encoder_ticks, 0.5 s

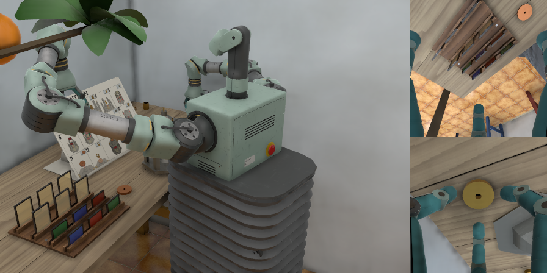R joints 89 45 -96 56 -118 101 102, 602 -425 41, 0 0 -100, 53 85 0, 62, tips 0 -39 147, 34 19 147, -34 19 147. L joints 128 59 -97 100 -123 145 -103, 415 352 323, 0 0 -100, 0 -100 0, 142, tips 0 82 147, 71 -41 147, -71 -41 147. Torso joints 291. Base. Camera -749 998 854, 61 -67 -43, -74 -67 1
3060,2555,957,2687,704,3199,3211,62,0,-39,147,34,19,147,-34,19,147,3510,2715,946,3187,648,3702,877,142,0,82,147,71,-41,147,-71,-41,147,291,0,0,2048

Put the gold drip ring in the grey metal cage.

3047,2553,961,2682,706,3185,3213,61,0,-39,147,33,19,147,-33,19,147,3509,2715,946,3187,648,3702,877,142,0,82,147,71,-41,147,-71,-41,147,291,0,0,2048
